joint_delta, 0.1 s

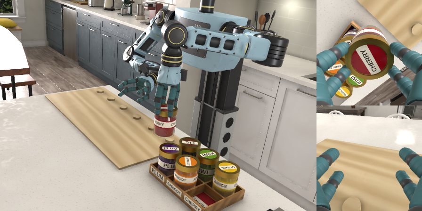R joints 19 40 -79 131 128 63 -9, 406 -14 110, 93 34 -16, 35 -94 -1, 79, tips 19 -48 131, 19 48 131, -19 48 131, -19 -47 131. L joints 100 61 -93 90 -85 96 -110, 505 340 204, 0 -1 -100, -76 -65 1, 52, tips 19 34 131, 19 -34 131, -19 -34 131, -19 35 131. Torso joints 794. Base. Camera 1081 1022 576, -58 -72 -38, -80 59 9

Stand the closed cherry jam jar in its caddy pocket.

R500500501502501502498499t500499500i500500500m500500500r500499500 L508542491407481508554485t499494499i501513498m501511498r501488498 T499 B500500500
